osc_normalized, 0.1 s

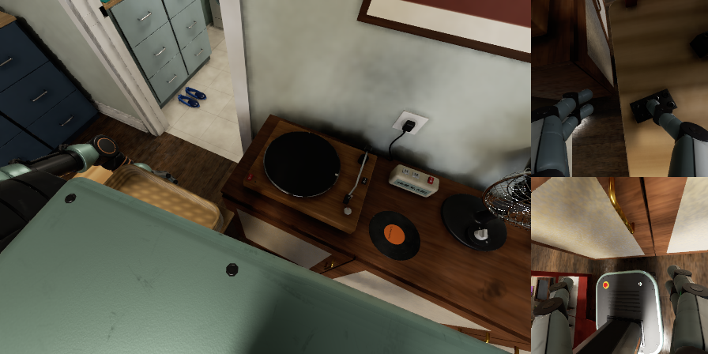R 170 -176 673, 48 34 -81, 0 -92 -39, 126, tips 0 -75 146, 12 74 147, -12 74 147. L 270 463 870, -1 -54 -84, -96 25 -15, 75, tips 0 47 145, 12 -45 146, -12 -45 146. Base. Camera 110 24 1578, 44 18 -88, 37 -93 0

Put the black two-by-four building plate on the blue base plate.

[0.000, 0.000, 0.000, 0.000, 0.000, 0.000, -1.00, 0.000, 0.000, 0.000, 0.000, 0.000, 0.000, 0.000, 0.000, 0.000, 0.008, 0.076, -0.001, 0.037, 0.000, -0.033, -0.21, 0.000, 0.000, 0.000, 0.000, 0.000, 0.000, 0.000, 0.000, 0.000, 0.000, 0.000, 0.000]
